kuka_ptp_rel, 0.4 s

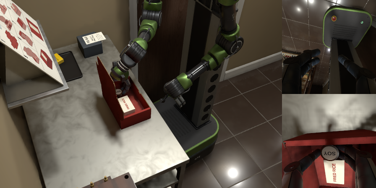R joints -44 8 95 -37 -73 -128, 492 68 900, 13 -2 -99, -98 11 -13, 36, tips 0 -27 145, 12 25 147, -12 26 146. L joints -1 -26 95 39 -91 94, 173 153 720, -40 2 -91, 2 -100 -3, 43, tips 0 31 146, 12 -29 146, -12 -30 147. Torso joints 691. Base. Camera 951 1010 2013, -36 -57 -74, -84 54 0

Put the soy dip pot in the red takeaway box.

R: PTP_REL {A1 -0.01, A2 -0.05, A3 -1.16, A4 -0.26, A5 0.96, A6 0.79}
R: GRIP(20.9)
L: GRIP(43.4)
